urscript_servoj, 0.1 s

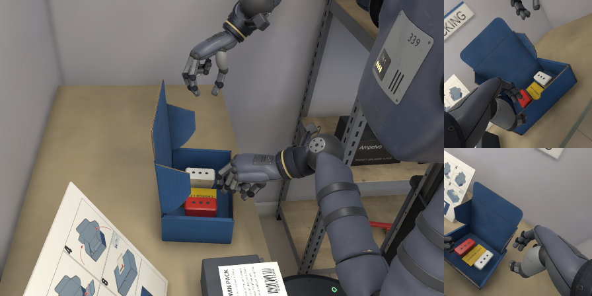R joints 97 82 -117 137 43 -42 71, 418 -229 232, 3 26 -97, 99 15 7, 28, tips 15 25 124, 24 68 126, 7 68 125, -10 40 66, -21 39 60. L joints 17 20 -78 123 -28 -84 64, 348 -37 97, 28 -6 -96, -92 26 -28, 31, tips 15 -24 124, 24 -70 125, 6 -70 125, -10 -41 65, -21 -39 59. Torso joints 792. Base. Camera 458 593 723, -9 -78 -63, -100 5 8
servoj([1.6882, 1.4272, -2.0398, 2.3985, 0.7548, -0.7346, 1.2393]) # right
rq_move(181) # right
set_thumb([0.015, 0.025, 0.124]) # right
set_index([0.024, 0.068, 0.126]) # right
set_middle([0.007, 0.068, 0.125]) # right
set_ring([-0.010, 0.040, 0.066]) # right
set_little([-0.021, 0.039, 0.060]) # right
servoj([0.2944, 0.3481, -1.3694, 2.1427, -0.4848, -1.4582, 1.1184]) # left
rq_move(173) # left
set_thumb([0.015, -0.024, 0.124]) # left
set_index([0.024, -0.070, 0.125]) # left
set_middle([0.006, -0.070, 0.125]) # left
set_ring([-0.010, -0.041, 0.065]) # left
set_little([-0.021, -0.039, 0.059]) # left
set_torso([0.792])
set_base([0.000, 0.000, 0.0000])

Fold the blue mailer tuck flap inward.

servoj([1.8232, 1.1950, -1.9380, 2.4291, 1.0010, -1.0478, 1.3549]) # right
rq_move(194) # right
set_thumb([0.015, 0.028, 0.123]) # right
set_index([0.024, 0.066, 0.125]) # right
set_middle([0.007, 0.066, 0.124]) # right
servoj([0.3932, 0.4955, -1.3613, 2.2122, -0.2468, -1.3083, 0.9945]) # left
rq_move(162) # left
set_thumb([0.015, -0.021, 0.124]) # left
set_index([0.024, -0.072, 0.125]) # left
set_middle([0.006, -0.072, 0.125]) # left
set_ring([-0.010, -0.040, 0.066]) # left
set_base([0.000, 0.000, 0.0003])
